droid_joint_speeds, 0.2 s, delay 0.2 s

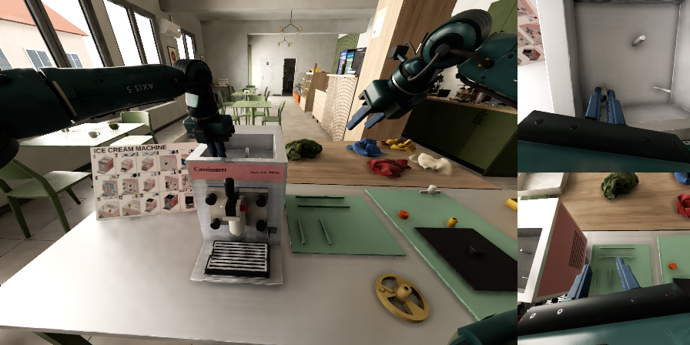R joints 132 69 -100 101 -91 82 31, 511 -375 413, 64 0 -77, 0 -100 0, 44. L joints 116 7 -103 59 -67 81 21, 578 -1 321, 21 -15 -97, -50 -87 3, 11. Torso joints 378. Base. Camera 118 -19 531, 85 -18 -50, -20 -98 0

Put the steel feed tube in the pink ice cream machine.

[-0.01, -0.01, 0.00, -0.02, 0.00, -0.01, -0.01, 0.60, -0.05, -0.01, -0.01, -0.02, 0.00, -0.01, -0.01, 1.00, 0.000, 0.000, 0.000, 0.00]
